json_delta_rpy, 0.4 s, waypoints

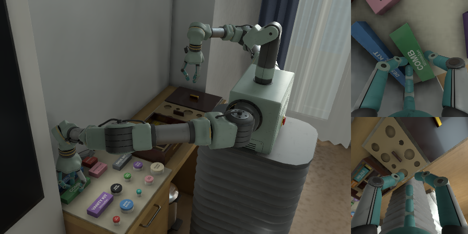R 419 -337 228, 0 0 -100, -94 -34 0, 26, tips 0 -21 147, 18 10 147, -18 10 147. L 597 396 36, 1 1 -100, -100 0 -1, 29, tips 0 42 147, 10 -7 147, -11 -7 147. Base. Camera -150 1165 985, 34 -78 -52, -90 -42 5

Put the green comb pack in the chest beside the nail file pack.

{"right": {"position": {"x": -0.1, "y": 0.0, "z": 0.0}, "rotation": {"roll": 0.1, "pitch": 0.0, "yaw": 0.0}, "thumb": {"thumb_x": 0.0, "thumb_y": -0.5, "thumb_z": 0.2}, "index": {"index_x": 0.3, "index_y": 0.1, "index_z": 0.1}, "middle": {"middle_x": -0.3, "middle_y": 0.1, "middle_z": 0.1}}, "left": {"position": {"x": -0.7, "y": 0.0, "z": 13.7}, "grip": 0.10, "thumb": {"thumb_x": 0.0, "thumb_y": -3.3, "thumb_z": -0.6}, "index": {"index_x": -0.9, "index_y": 2.8, "index_z": -0.9}, "middle": {"middle_x": 1.7, "middle_y": 2.5, "middle_z": -0.8}}}
